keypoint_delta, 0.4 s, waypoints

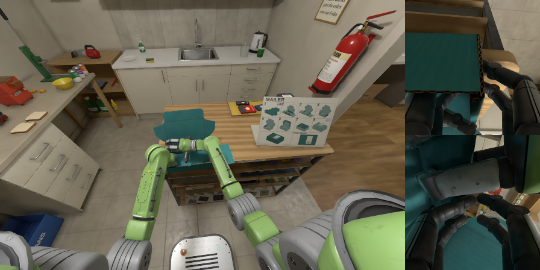R -192 605 454, -93 33 18, -37 -90 -24, 0, tips 19 -1 141, 18 14 147, -18 14 147, -18 -17 148. L -189 673 397, -6 90 42, -99 0 -14, 5, tips 19 14 144, 18 -8 140, -18 -9 143, -18 14 145. Base. Head -6 48. Camera 1553, 0 74 67, 100 0 0

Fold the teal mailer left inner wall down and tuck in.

R499520499520547511482464488t501452510i500500500m500500500r500501500 L499506503506501499496501497t500487494i500515493m500516492r500478489 B500500500 E499500
